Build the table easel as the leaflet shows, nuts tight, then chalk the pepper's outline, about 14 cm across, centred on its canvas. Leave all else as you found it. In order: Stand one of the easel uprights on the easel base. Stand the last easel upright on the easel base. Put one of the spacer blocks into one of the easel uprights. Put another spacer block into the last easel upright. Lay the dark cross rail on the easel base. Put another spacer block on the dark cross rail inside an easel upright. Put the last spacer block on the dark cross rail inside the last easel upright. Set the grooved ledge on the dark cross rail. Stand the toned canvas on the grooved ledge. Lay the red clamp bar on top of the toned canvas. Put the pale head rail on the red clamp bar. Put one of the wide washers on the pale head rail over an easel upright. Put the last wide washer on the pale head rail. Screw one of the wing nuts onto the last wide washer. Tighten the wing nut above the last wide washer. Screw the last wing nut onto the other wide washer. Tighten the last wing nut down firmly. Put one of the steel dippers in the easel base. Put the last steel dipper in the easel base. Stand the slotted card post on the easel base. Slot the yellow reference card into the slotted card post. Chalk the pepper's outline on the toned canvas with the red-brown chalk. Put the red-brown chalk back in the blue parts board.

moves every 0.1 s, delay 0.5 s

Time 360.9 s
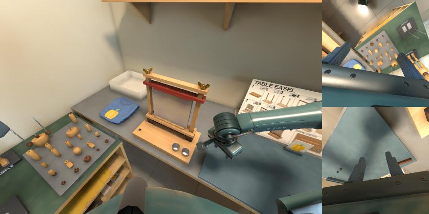C541 R564619318531594515452502588047e616539296 L415545282500600499402500482110e368522235

hold
hold
R500501500
hold
R503498501500500500495
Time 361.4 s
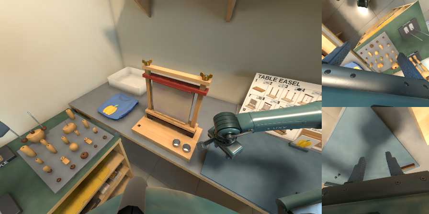C541 R564619318531594515452502588047e616540296 L415545282500600499402500482110e368523235

R508495503
R515490506500500500495
R523484510500500500495
R528481512
R527482512500500500497
R522485509
R515490506
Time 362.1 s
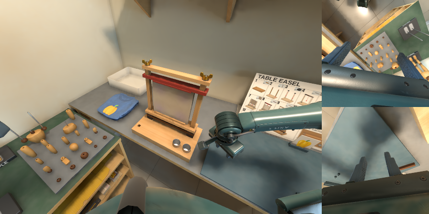C541 R566618318531594515452502588042e617540294 L415545282500600499402500482110e368523235

R508494504
hold
hold
hold
hold
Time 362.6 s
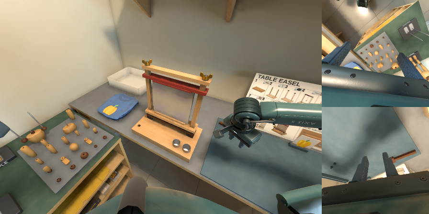C541 R579610324531594515452502588034e625538281 L415545282500600499402500482110e368523235

hold
R500501500
R499503499499501501500
R498505499498502503500
R496506500497502505500
R495508500496503507500
R493510500495504508500e500507499 Le500500500
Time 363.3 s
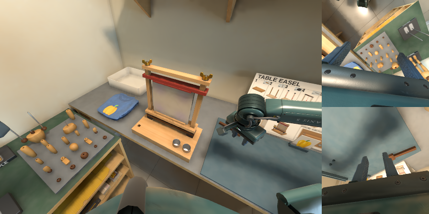C541 R581608325531594515452502588034e626538279 L415545282500600499402500482110e368523235

R492512500494505510500e500509499
R491513500494506511500e500508498
R490513502495507513500e500507498
R490513503494508514500e501509496
R490512505494510515500e501511496
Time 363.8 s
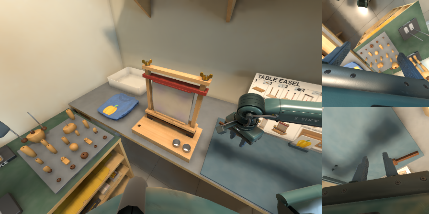C541 R579611325524597508456503590034e626538280 L415545282500600499402500482110e368523235

R490511506495511516500e501509496
R490510509496512517500e502508494
R492509512497514517500e502510493
R496508515498515517500e502508493
R499506518499517517500e502507493
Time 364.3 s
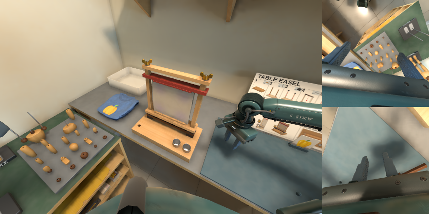C541 R574618326502600495467505594034e626543279 L415545282500600499402500482110e368523235

R503504521501518516500e502508492
R507503522502518514500e502507492
R512503524502519513500e502506492
R517502525503519512500e502505492
R522501525504519511500e502504493
